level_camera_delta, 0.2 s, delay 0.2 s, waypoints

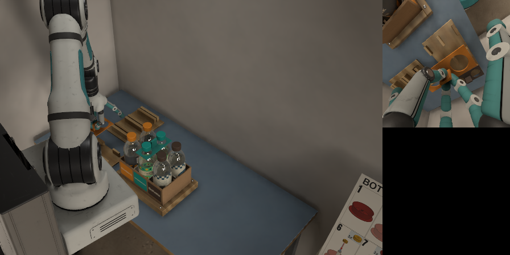R -317 1131 1258, 0 100 1, -74 0 67, 4, tips 0 -10 147, 99 -32 140, 6 8 147, -6 8 147, -98 -32 141. Base. Camera 1294, 2 67 74, 100 -2 0

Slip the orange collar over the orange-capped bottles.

R610410450499499499496t500509494i490503505m494492494r506493495l507503504 B500500500
